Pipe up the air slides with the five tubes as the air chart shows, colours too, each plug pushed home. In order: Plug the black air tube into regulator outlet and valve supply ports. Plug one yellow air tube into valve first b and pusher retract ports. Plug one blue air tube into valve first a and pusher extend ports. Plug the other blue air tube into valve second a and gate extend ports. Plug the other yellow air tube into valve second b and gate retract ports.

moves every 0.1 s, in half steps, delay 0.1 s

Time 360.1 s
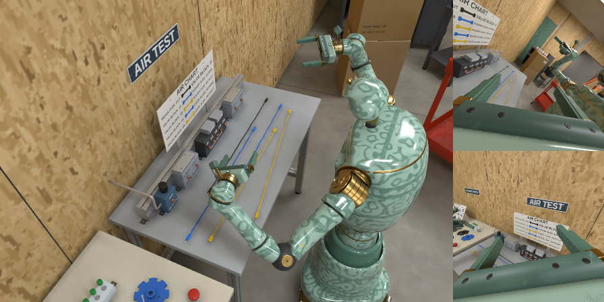C546 R566709587400506493491469595110e648758633 L503751488533507594587460473110e535789405

hold
B502498501
B506494504
R501500503 L499500502 B511489509
B516484513
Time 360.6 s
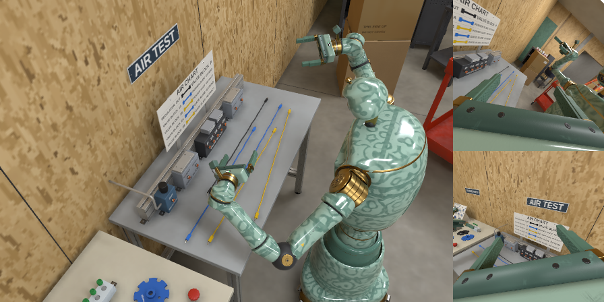C546 R566708587401506492490468594110e647758634 L503751488532507594588460473110e535789406

B521480516
R499500502 B524478518
B526476520
B526475520
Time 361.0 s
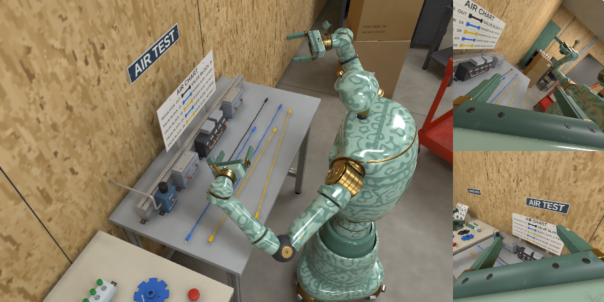C546 R556709597401507487485469594110e637758646 L498751494527507596589459478110e536789412

B525476519
B522479517
B519483514
B514487510
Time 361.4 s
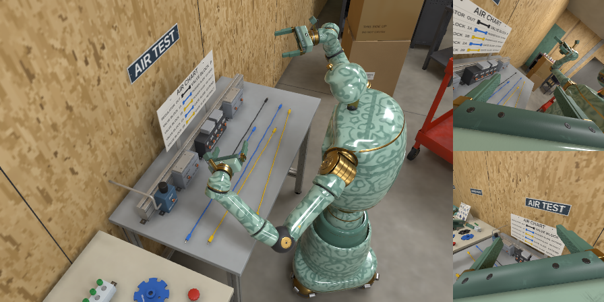C546 R546709606402507481480469593110e623758660 L494751500522507597590459483110e536789421

B508492506
hold
hold
hold
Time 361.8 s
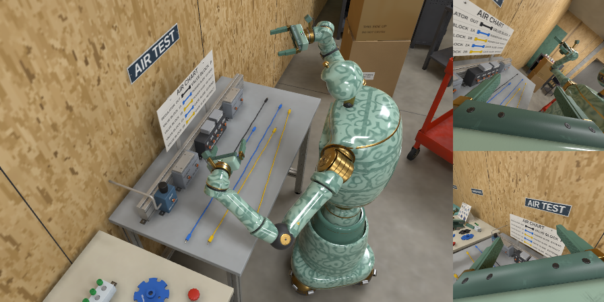C546 R543709608402506480479469593110e618758664 L493751502520507598590459484110e535789424

hold
hold
hold
hold
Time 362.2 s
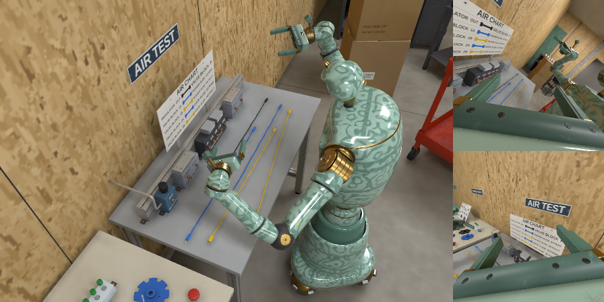C546 R543709608402507480479469593110e618758664 L492751502520507598590459484110e535789424

hold
hold
R506510529505506487494 L517494494509508492494
R513524558510510474488 L535488488518516480488
R523536580513512466500 L542480487526520471500
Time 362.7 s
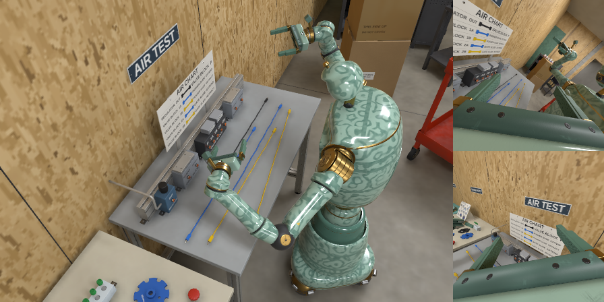C546 R543710610402510482479468592105e620757664 L494751501522504597589458481104e536790424

R530546593512512463494 L544474491531522465494
R537554601510512462500 L542468499533522462500
R541560606507508463494 L536462505534520457494
R545564606502504464500 L529458514531516453500
